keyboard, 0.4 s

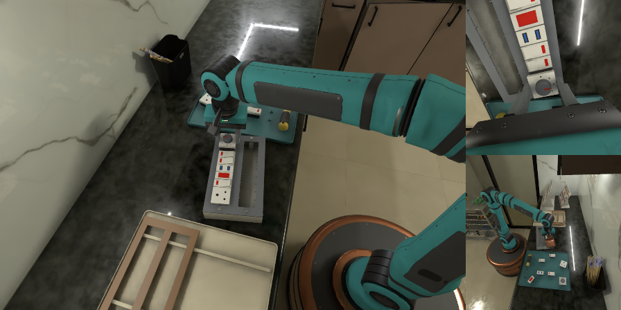R -32 604 479, 0 100 0, -99 0 10, 49. Base. Camera 692, -2 82 57, 100 3 0

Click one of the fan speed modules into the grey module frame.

> f10 x10
